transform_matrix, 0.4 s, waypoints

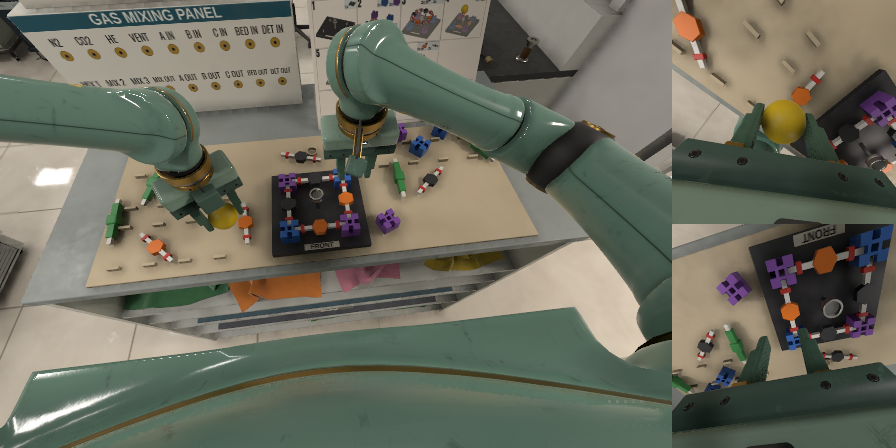R 434 -76 1005, 10 -1 -100, 0 100 -1, 37. L 388 174 967, 0 0 -100, 51 -86 0, 50. Base. Camera 120 -6 1388, 47 -5 -88, -11 -99 0
right matrix: -0.995 -0.004 0.095 0.434 -0.004 1.000 -0.005 -0.076 -0.095 -0.006 -0.995 1.005; gripper: 0.037
left matrix: 0.860 0.510 0.004 0.388 0.510 -0.860 0.002 0.174 0.004 0.001 -1.000 0.967; gripper: 0.050
base: 0.000 0.000 0.000

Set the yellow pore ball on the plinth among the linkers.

right matrix: -0.881 0.021 0.472 0.458 0.017 1.000 -0.013 -0.131 -0.472 -0.003 -0.881 0.975
left matrix: 0.985 0.171 0.010 0.417 0.171 -0.985 -0.004 0.048 0.009 0.005 -1.000 0.996; gripper: 0.040
